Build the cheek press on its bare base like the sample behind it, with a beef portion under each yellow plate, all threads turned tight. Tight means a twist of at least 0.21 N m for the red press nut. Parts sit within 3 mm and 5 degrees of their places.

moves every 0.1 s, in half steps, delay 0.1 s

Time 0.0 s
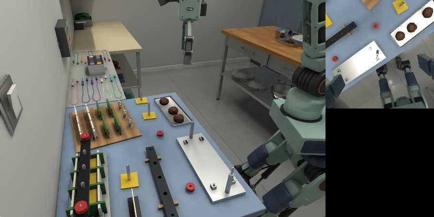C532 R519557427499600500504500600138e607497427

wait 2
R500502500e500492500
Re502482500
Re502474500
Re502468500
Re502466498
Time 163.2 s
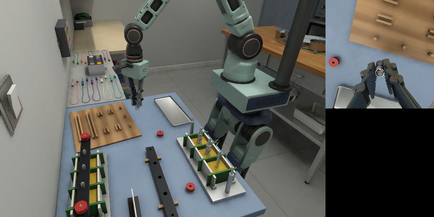C532 R474615449498600499417499555016e536484464

R573480421
R572480423498496498500
R572482423
R572482423500496500500
R573482421500496500500
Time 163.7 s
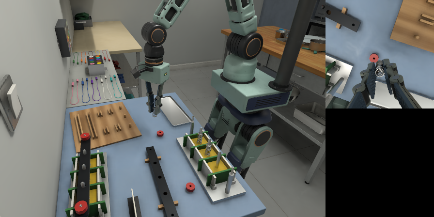C532 R496609425498600499415499552016e552477457

R572482423
R572482423498496498500
R573480421
R572480423500496498500
R570482423500496500500
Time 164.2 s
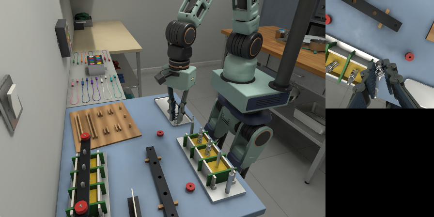C532 R516604404499600499413500550016e561475454

R572482423
R573482421498496500500
R572482423
R572482423500496498500
R565486430500496498500
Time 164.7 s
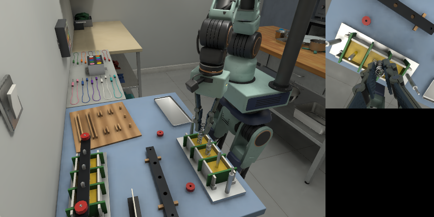C532 R534599385498600498412499547016e565475449

R555492439
R537510462498498500500
R517528483
R503526494
R498514500
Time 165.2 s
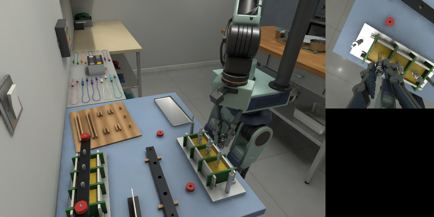C532 R545601374499600498411500545016e566478442

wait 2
R500500500
hold
R500502500
R500514500e504504490
R500528500
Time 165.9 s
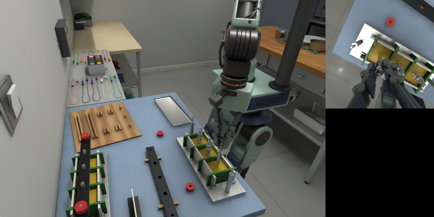C532 R545603374499600498411500545016e565478441

R502540498
R500548500
R500548500
R500542500
R500536500
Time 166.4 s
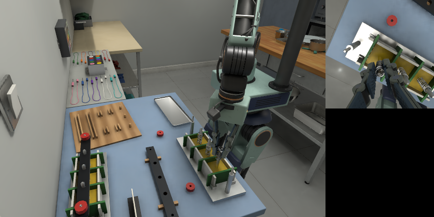C532 R545613373499600498411500545016e563481435

R500530500
R500522500
R500516500
R500508500
R500504500
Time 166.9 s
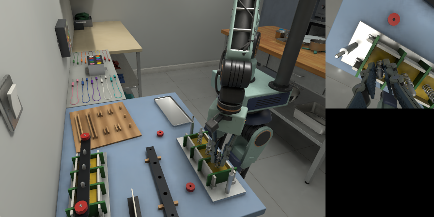C532 R545621373499600498411500545016e561484430

hold
hold
R500500500500500500514
hold
hold
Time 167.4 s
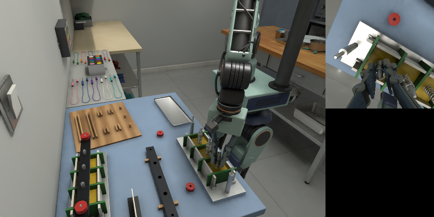C532 R545621373499600498411500545018e561485430

hold
hold
hold
R500480500
R500456500500500500518
R498430500
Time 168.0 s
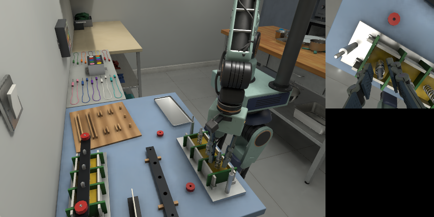C532 R545620373499600498411500545030e561484431

R494418499500498500500
R468446498500486500500
R438482495502472498500
R418514496502464498500
R416530493500464500500
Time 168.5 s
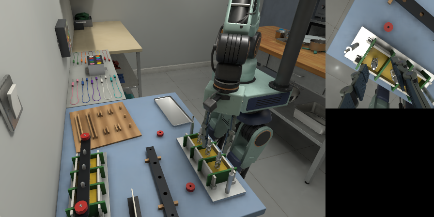C532 R538605373499600498407500536048e561480439

R418538496500464500500
R414542493500462500482
R414546493500462502500
R419548496498464502500
R426544495498466502500
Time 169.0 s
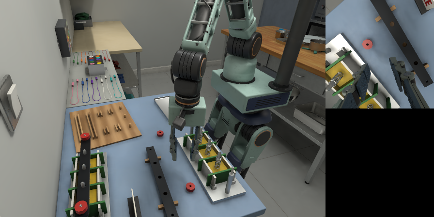C532 R515616371500600499400500501037e545490433

R432540496500470502518
R448530495500476502500
R462522497500482500500
R476512500
R490506500498496502500
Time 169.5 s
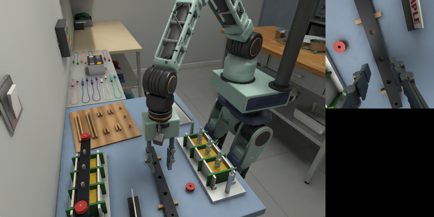C532 R498625370501600499403500476047e532500430

R498502500
R500500500
hold
hold
R502512498
R505526495500498500500
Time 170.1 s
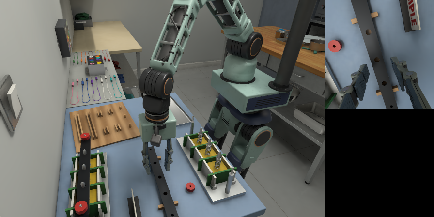C532 R497626370500600498403499474048e531501430

R507536493
R509538494500498500500
R507534495
R502526498
R500516500
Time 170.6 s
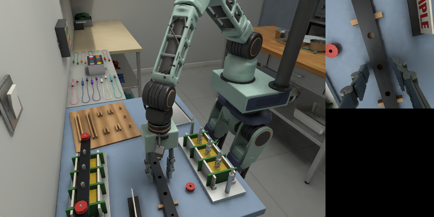C532 R499635369500600498404500473048e529506426

hold
R500502500
R500500500500500500460
R500500500500500500460
R500500500500500500460
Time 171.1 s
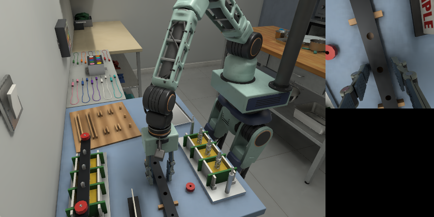C532 R499637369500600498404499473045e529506426

R500500500500500500465
hold
hold
hold
hold
R500480500
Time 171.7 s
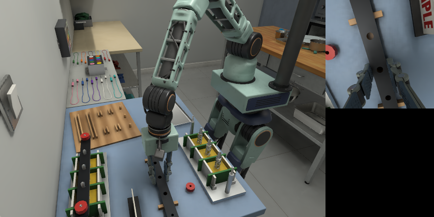C532 R499637369500600498404499473029e529506426

R502460500
R519442507
R537434519
R558432529500498500500
R577438536
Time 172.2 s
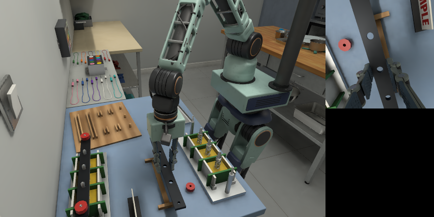C532 R504624372500600497404499473029e534498431

R584442539502498498500
R584444539502496498500
R586446542
R586450542
R581460539500498498500
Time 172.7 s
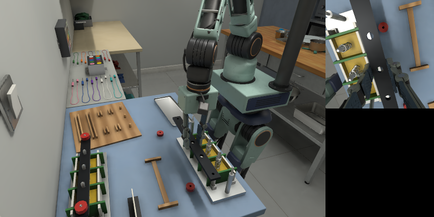C532 R527609382500600497405499470029e551482443

R569474533
R547500521
R521522510
R506526501
R500514500
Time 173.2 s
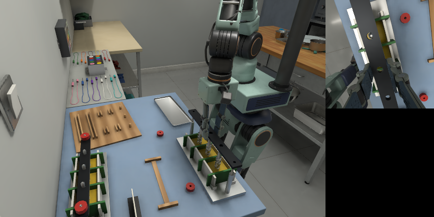C532 R540608389500600498405500469029e561476450

hold
hold
hold
R500500500
R500502500
R500506500
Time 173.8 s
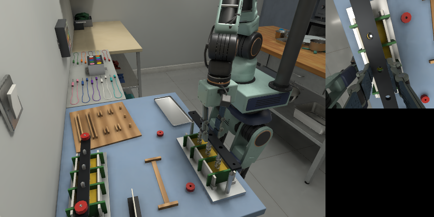C532 R540609388500600497405500469029e560477449

R500506500
R500504502
R500504502
R500506500
R500508500
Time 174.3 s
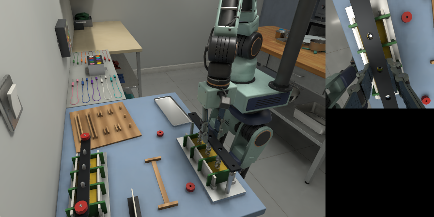C532 R540611389501600497405500470029e559477448

R500508500
R500508500
R500510500
R500512500
R502510500
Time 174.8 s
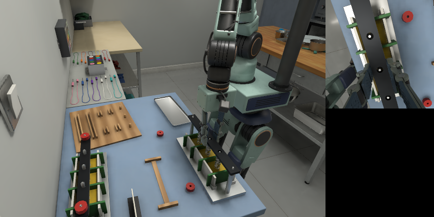C532 R540613389500600497405500469029e558478447

R502510500
R500510500
R500510500
R500510500
R500506500
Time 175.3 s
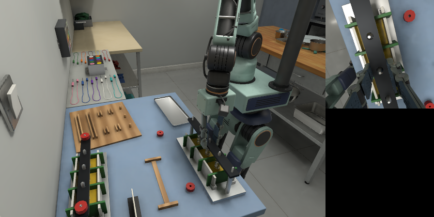C532 R540617389500600498405500469029e556479444

hold
R500498500
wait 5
R500500500500498500513
hold
R500500500500500500500
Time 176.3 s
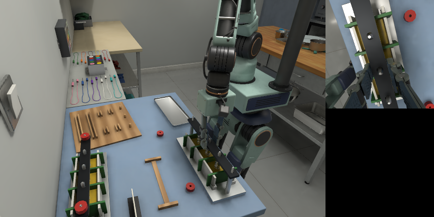C532 R540617389501600497405500469033e556479444

hold
hold
hold
R500482500500500500504
R495462503
R483452517500498500500
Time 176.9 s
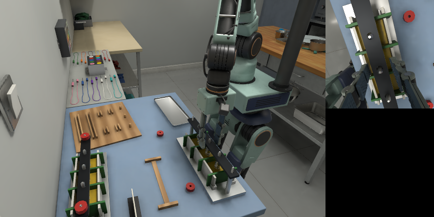C532 R540614389500600497405500469046e557479445

R466452533500496500500
R446468551500494500500
R434492563500492500500
R427510568502492500500
R425522570502492500496
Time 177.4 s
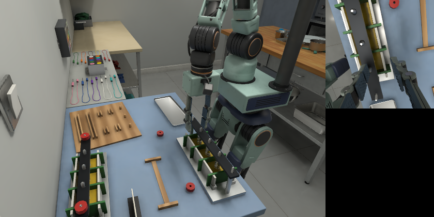C532 R525607403500600497407499463046e559475457

R431532567502492500500
R434540565500492500500
R434550563500494500500
R439552560502494502500
R444548553502494502500
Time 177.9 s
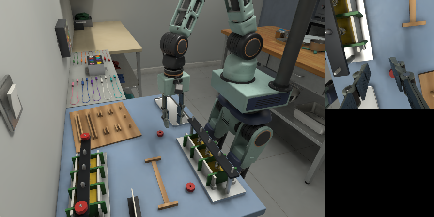C532 R507619421501600498410500457042e546480459

R454542545500494502504
R461534536500496502500
R473524526
R485514516502498502500
R493506507
